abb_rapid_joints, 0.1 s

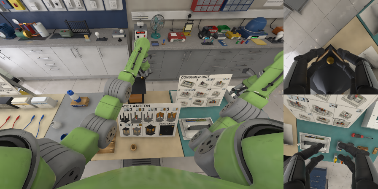R joints 52 25 77 15 68 -156 95, 403 -607 312, 0 1 -100, 19 -98 0, 39, tips 18 -27 147, 18 28 146, -18 28 146, -18 -28 146. L joints -22 47 40 17 45 -122 110, 656 -47 253, 7 -7 -99, -70 -71 0, 32, tips 18 24 147, 18 -24 147, -18 -25 146, -18 24 147. Torso joints 843. Base. Head -2 56. Camera 106 -6 798, 55 -2 -83, -4 -100 0
T_ROB_R: MoveAbsJ [52.1,24.5,76.7,14.7,67.8,-156.3,94.7], vmax, fine, tool0;
T_ROB_R: g_MoveTo 39.0;
T_ROB_R: Set_thumb [18.4,-27.5,146.8];
T_ROB_R: Set_index [18.4,27.5,146.1];
T_ROB_R: Set_middle [-18.4,27.5,146.3];
T_ROB_R: Set_ring [-18.4,-27.9,146.2];
T_ROB_L: MoveAbsJ [-22.0,47.1,40.3,17.0,44.7,-122.4,110.1], vmax, fine, tool0;
T_ROB_L: g_MoveTo 32.5;
T_ROB_L: Set_thumb [18.2,24.0,147.0];
T_ROB_L: Set_index [18.4,-24.4,146.5];
T_ROB_L: Set_middle [-18.4,-24.9,146.5];
T_ROB_L: Set_ring [-18.4,24.5,146.5];
Set_torso [843.5];
Set_base [0.0,0.0,0.0];
Set_head [-2.4,56.1];

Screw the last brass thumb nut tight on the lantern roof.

T_ROB_R: MoveAbsJ [52.1,24.7,76.7,14.5,67.8,-156.4,94.7], vmax, fine, tool0;
T_ROB_R: g_MoveTo 39.4;
T_ROB_R: Set_middle [-18.4,27.2,146.4];
T_ROB_R: Set_ring [-18.4,-27.2,146.4];
T_ROB_L: MoveAbsJ [-22.5,46.3,41.1,15.9,40.2,-120.1,138.1], vmax, fine, tool0;
T_ROB_L: Set_thumb [18.3,24.1,147.0];
T_ROB_L: Set_index [18.4,-24.0,147.1];
T_ROB_L: Set_middle [-18.4,-25.0,146.4];
T_ROB_L: Set_ring [-18.4,25.1,146.2];
Set_torso [842.5];
Set_base [-0.1,0.0,0.0];
